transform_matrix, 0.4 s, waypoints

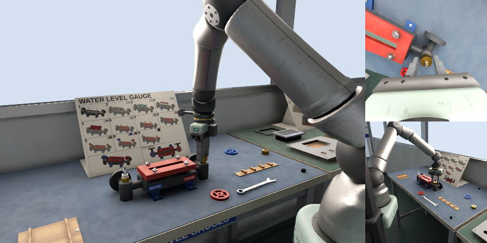R 356 -377 932, 0 0 -100, -35 -94 0, 39. Camera 321 472 1262, 12 -96 -24, -99 -12 0
matrix: 0.936 -0.351 -0.001 0.356 -0.351 -0.936 0.000 -0.377 -0.001 0.001 -1.000 0.932; gripper: 0.039

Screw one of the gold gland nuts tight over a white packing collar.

matrix: 0.999 -0.047 -0.001 0.356 -0.047 -0.999 -0.001 -0.377 -0.001 0.001 -1.000 0.932; gripper: 0.038
